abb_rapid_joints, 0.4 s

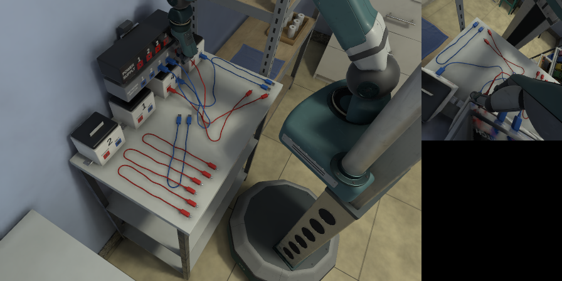R joints -25 39 91 50 -168, 585 222 166, 59 14 -80, -78 -18 -61, 0, tips 58 42 116, 21 46 119, 6 42 79. Torso joints 714. Base. Camera -109 656 841, 42 -38 -82, -61 -79 5
MoveAbsJ [-25.0,38.8,90.9,49.9,-167.9], vmax, fine, tool0;
g_MoveTo 0.0;
Set_thumb [58.1,42.0,116.4];
Set_index [21.2,46.2,118.6];
Set_middle [5.7,41.7,78.6];
Set_torso [714.2];
Set_base [0.0,0.0,0.0];

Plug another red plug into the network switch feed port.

MoveAbsJ [-24.9,39.0,90.9,49.8,-167.9], vmax, fine, tool0;
Set_thumb [70.8,50.5,106.9];
Set_index [20.0,42.7,119.0];
Set_middle [5.8,40.9,85.6];
Set_base [0.1,0.0,0.0];
